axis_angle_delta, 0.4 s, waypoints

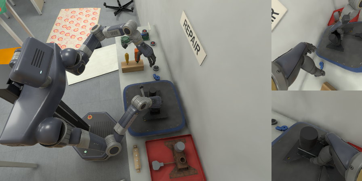R 577 57 113, -4 33 -94, 99 12 1, 60, tips 15 8 125, 20 83 125, 4 83 125, -13 82 121, -28 89 109. L 524 262 291, -1 -1 -100, -83 56 0, 88, tips 15 5 124, 21 -98 125, 4 -99 125, -12 -99 121, -28 -96 107. Base. Camera 460 -374 1039, 0 49 -87, 100 -3 -2

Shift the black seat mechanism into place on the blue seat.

right position: 0.0 -0.1 -0.8; rotation: -0.05 0.34 -0.94 0.5; gripper: 4.5; thumb: 0.4 4.2 -1.0; index: 0.0 -2.3 -0.4; middle: 0.1 -1.4 -0.3; ring: 0.1 -0.6 -0.1; little: 0.0 0.0 0.0
left position: -0.1 0.0 0.1; rotation: 0.16 -0.99 -0.06 0.1; gripper: 8.8; thumb: 0.0 0.1 -0.1; index: 0.0 0.0 0.1; ring: 0.0 0.0 0.0; little: -0.1 -0.3 -0.1
